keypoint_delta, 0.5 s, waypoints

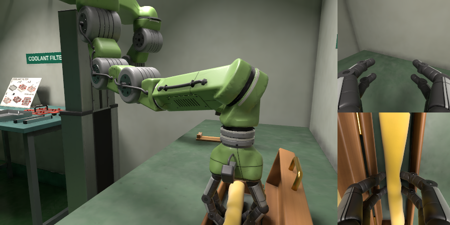R 123 276 409, 0 100 0, -92 0 40, 28, tips 18 -24 147, 18 20 146, -18 21 147, -18 -20 147. L 344 163 1007, 98 21 -1, -1 0 -100, 80, tips 18 48 147, 18 -48 147, -18 -48 147, -18 48 147. Base. Camera 311, 0 17 99, 100 0 0

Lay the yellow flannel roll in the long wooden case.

R499501501507501496493501503t500500500i500507502m500507500r500493500 L500500500500499496500499505t500500500i500500500m500500500r500499500 B500500500
